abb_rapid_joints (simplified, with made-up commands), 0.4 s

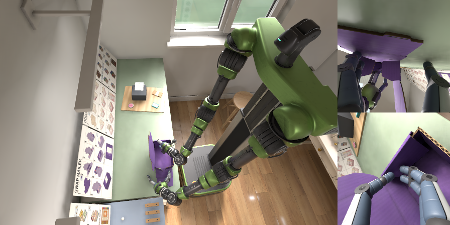R joints -48 16 47 -78 -98 -71, 471 -82 61, 31 -62 -72, -53 52 -67, 11, tips 0 -7 141, 12 21 148, -12 21 147. L joints 14 10 51 -105 52 -39, 509 130 19, -5 -81 -58, 100 -2 -5, 126, tips 0 76 145, 12 -76 146, -12 -73 147. Torso joints 776. Base. Camera 591 453 1387, -15 -51 -85, -98 18 6
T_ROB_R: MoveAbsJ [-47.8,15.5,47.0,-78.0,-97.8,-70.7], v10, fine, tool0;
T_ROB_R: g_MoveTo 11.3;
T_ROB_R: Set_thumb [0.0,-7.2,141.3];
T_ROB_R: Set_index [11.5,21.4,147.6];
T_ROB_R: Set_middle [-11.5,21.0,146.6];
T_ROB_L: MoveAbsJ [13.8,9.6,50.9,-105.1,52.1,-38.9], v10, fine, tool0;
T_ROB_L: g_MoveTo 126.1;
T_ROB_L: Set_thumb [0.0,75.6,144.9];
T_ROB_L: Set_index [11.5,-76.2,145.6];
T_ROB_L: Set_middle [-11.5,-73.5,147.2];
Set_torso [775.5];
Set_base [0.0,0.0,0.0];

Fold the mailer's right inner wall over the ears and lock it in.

T_ROB_R: MoveAbsJ [-43.9,6.5,66.2,-69.6,-95.5,-60.3], v200, fine, tool0;
T_ROB_R: g_MoveTo 26.5;
T_ROB_R: Set_thumb [0.0,-23.2,145.7];
T_ROB_R: Set_index [11.5,20.4,146.6];
T_ROB_R: Set_middle [-11.5,20.8,146.7];
T_ROB_L: MoveAbsJ [13.9,9.4,50.1,-102.5,51.7,-43.0], v30, fine, tool0;
T_ROB_L: g_MoveTo 117.7;
T_ROB_L: Set_thumb [0.0,75.4,145.0];
T_ROB_L: Set_index [11.5,-57.9,151.7];
T_ROB_L: Set_middle [-11.5,-72.8,147.1];
Set_base [-0.1,0.2,0.0];
